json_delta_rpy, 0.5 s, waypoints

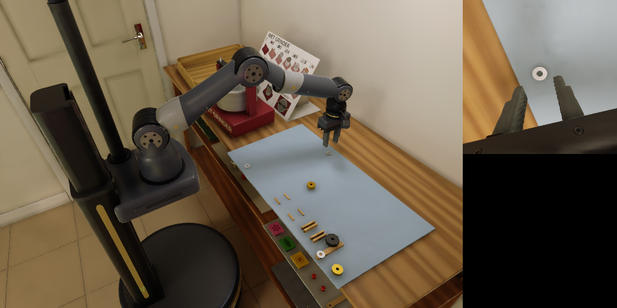R 679 -164 69, 0 0 -100, -100 3 0, 37. Base. Camera -44 -858 841, 31 70 -65, 89 -46 -7

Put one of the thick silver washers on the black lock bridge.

{"arm": {"position": {"x": 0.0, "y": 0.6, "z": -49.7}}}
